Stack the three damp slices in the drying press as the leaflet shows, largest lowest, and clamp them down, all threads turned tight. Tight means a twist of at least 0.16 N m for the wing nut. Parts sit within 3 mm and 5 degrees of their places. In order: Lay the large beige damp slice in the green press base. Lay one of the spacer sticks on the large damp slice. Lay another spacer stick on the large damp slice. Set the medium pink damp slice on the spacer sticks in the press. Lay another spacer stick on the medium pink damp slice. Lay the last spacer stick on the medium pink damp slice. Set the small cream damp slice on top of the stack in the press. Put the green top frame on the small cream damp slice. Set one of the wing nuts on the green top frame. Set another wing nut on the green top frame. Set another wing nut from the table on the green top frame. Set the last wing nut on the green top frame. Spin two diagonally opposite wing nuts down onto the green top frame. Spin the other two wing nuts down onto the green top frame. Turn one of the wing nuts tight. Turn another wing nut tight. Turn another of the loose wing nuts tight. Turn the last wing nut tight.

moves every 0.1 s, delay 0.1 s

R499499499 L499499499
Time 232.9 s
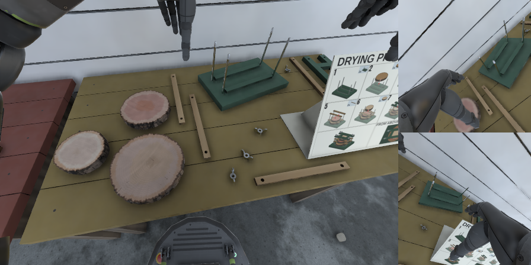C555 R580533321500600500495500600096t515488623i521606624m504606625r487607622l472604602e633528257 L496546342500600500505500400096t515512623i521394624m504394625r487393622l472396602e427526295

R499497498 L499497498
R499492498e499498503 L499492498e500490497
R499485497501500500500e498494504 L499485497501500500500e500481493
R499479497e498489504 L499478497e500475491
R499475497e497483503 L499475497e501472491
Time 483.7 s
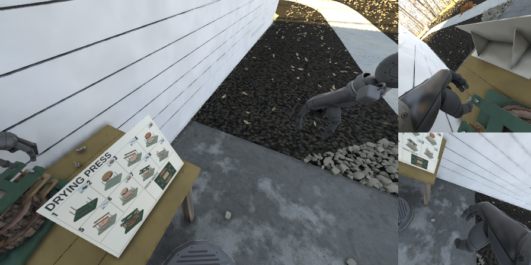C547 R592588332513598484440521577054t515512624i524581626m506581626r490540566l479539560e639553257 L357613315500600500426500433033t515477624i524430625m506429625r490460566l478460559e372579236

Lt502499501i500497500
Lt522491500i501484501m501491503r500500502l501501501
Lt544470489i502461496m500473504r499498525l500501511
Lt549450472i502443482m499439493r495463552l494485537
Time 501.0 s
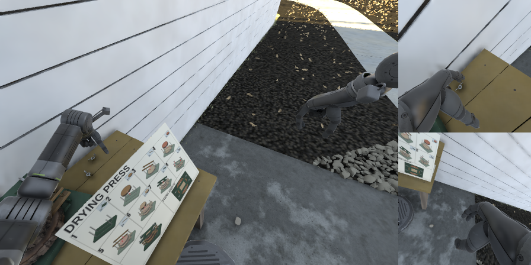C547 R592588332513598483440521577054t515512624i524581626m506581626r490540566l479539560e639553257 L389646356518597487578478441096t515512623i524395624m507394625r490460566l479461559e399603269

L477512496504490506500t500484501i500516501m500513500
L471516495505486508500t500486500i500513500m500513500
L467519494506484510500t500487500i500512500m500513500
L469519496506485510500t500487500i500513500m500512500
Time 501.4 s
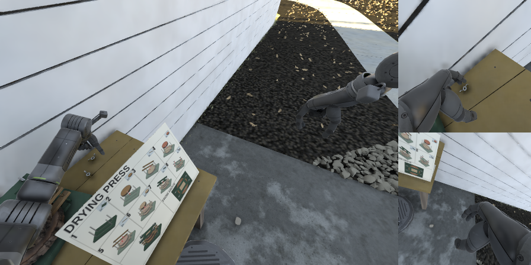C547 R592588332513598483440521577054t515512624i524581626m506581626r490540566l479539560e639553257 L381651355512599492586486451074t515497624i523410625m507406625r490460566l479461559e399605267

L477517497504488508500t500486500i500513500m500512500
L487512498503491506500t500488500i500512500m500512500
L494506498i500505500m500512500
Lt500498500i500504500m500505500
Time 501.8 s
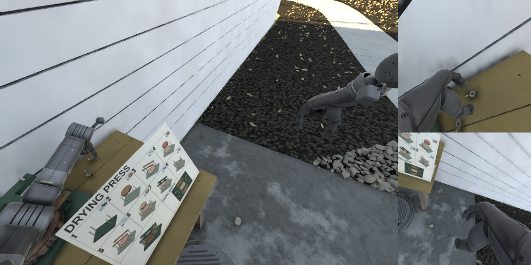C547 R592588332513598484440521577054t515512624i524581626m506581626r490540566l479539560e639553257 L371658354501600500594499466043t515481624i523425625m507421625r490460566l479461559e401606266

Lt500498500m500504500
Li500503500m500501500
Lt499500500i500501500m500502500
Lt500497500i500502500
L500499500t500499500i500499500
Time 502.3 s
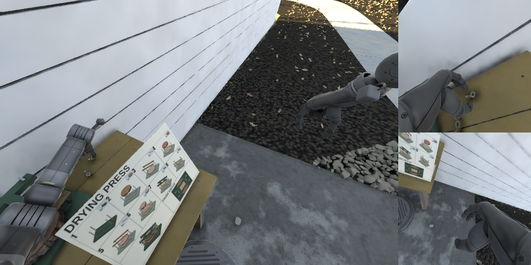C547 R592588332513598483440521577054t515512624i524581626m506581626r490540566l479539560e639553257 L371658354500600500595500467033t515478624i523430625m507429625r490460566l479461559e401607266

hold
L501499500t500501500i500499500
hold
L500499500
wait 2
L496506501
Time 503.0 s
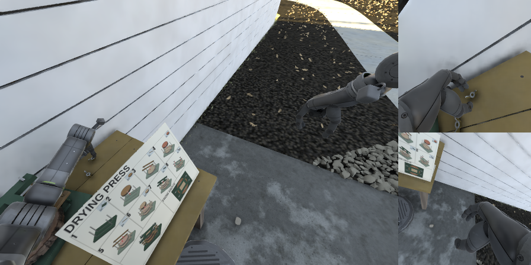C547 R592588332513598483440521577054t515512624i524581626m506581626r490540566l479539560e639553257 L371658354500600500595500467033t515477624i523429625m507429625r490460566l479461559e401607266

L493514503500501500500
L493518502
L496516501500502500500
L498513500
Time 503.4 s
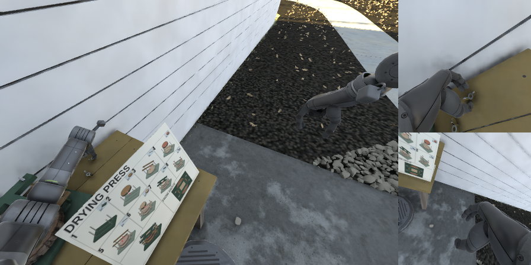C547 R592588332513598484440521577054t515512624i524581626m506581626r490540566l479539560e639553257 L369663355500600500594500467033t515477624i523429625m507429625r490460566l479461559e402607268

L499510500500502500500
L500506499
L500504499
hold
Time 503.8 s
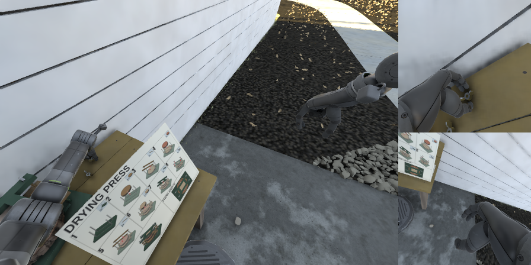C547 R592588332513598483440521577054t515512624i524581626m506581626r490540566l479539560e639553257 L368668355500600500593500464033t515477624i523429625m507429625r490460566l479461559e403607268

hold
hold
Lt500495500i500505500m500504500
hold
Lt500495500i500505500m500505500
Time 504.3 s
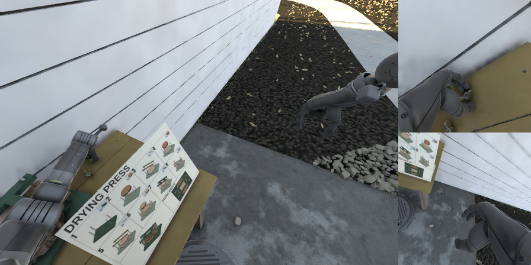C547 R592588332513598483440521577054t515512624i524581626m506581626r490540566l479539560e639553257 L368668355500600500593500464032t515477624i523430625m507430625r490460566l479461559e404607269

Lt500496500i500505500m500505500
Lt500496500i500505500m500505500
Lt500496500i500505500m500505500
Lt500496500i500505500m500505500
